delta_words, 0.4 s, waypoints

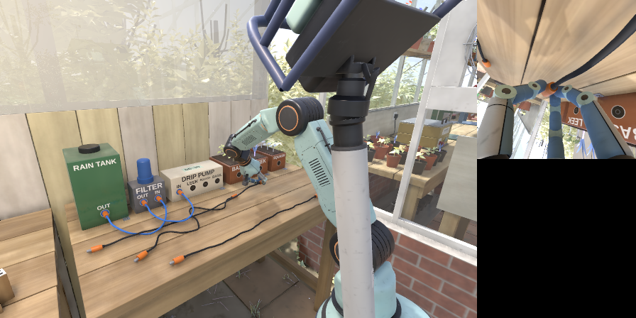R 102 457 1042, 46 78 43, -66 -3 75, 8, tips 0 -25 145, 2 2 145, -7 1 147. Base. Camera 527, 0 32 95, 100 -1 0

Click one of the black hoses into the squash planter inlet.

R right 70 up 1 away 60 tipaway 0 open 19t500525488i471482471m535483468 B500500500
